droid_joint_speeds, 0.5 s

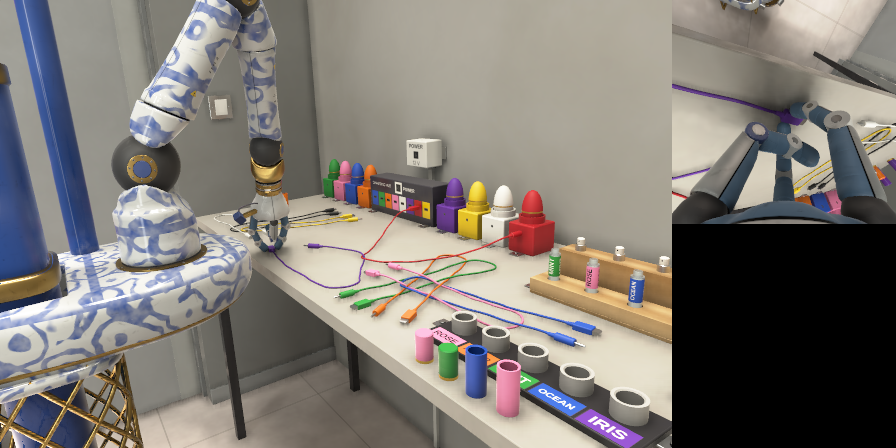R joints 17 28 40 143 -32 8 -29, 334 156 15, 5 26 -97, 19 95 26, 25, tips 0 28 102, 15 8 147, -15 8 147. Torso joints 553. Base. Camera -71 -895 360, 47 84 -26, 86 -50 -7

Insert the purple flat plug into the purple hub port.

[0.00, 0.00, 0.00, 0.00, 0.00, 0.00, 0.00, 0.94, 0.000, 0.000, 0.000, -0.014, -0.005, -0.002, 0.013, -0.005, -0.002, 0.000, 0.000, 0.000, 0.000]
